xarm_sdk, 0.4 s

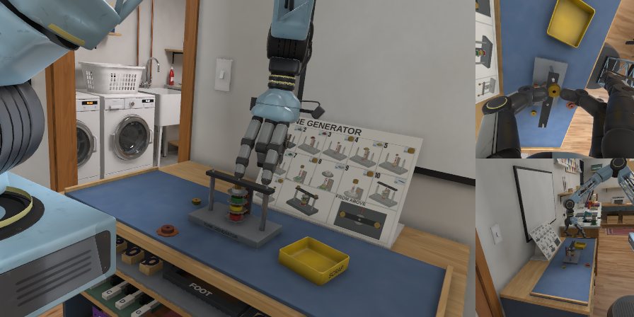R 615 -110 188, -9 -1 -100, -99 -10 9, 18, tips 0 -22 158, 30 95 176, 0 19 160, -30 95 176. Camera -99 -438 411, 84 48 -26, 52 -85 9
arm.set_servo_cartesian([615.3, -110.3, 188.2, 174.6, -0.3, -84.2])
arm.set_gripper_position(99)
arm.move_thumb(0.0, -22.5, 158.2)
arm.move_index(30.3, 95.2, 176.3)
arm.move_middle(0.0, 18.5, 160.5)
arm.move_ring(-30.3, 94.9, 176.3)

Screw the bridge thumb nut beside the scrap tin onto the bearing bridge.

arm.set_servo_cartesian([613.7, -110.5, 176.5, 174.6, -0.3, -80.6])
arm.set_gripper_position(15)
arm.move_thumb(0.0, -15.0, 154.1)
arm.move_index(30.3, 95.4, 176.1)
arm.move_middle(0.0, 6.1, 154.0)
arm.move_ring(-30.3, 95.6, 175.9)
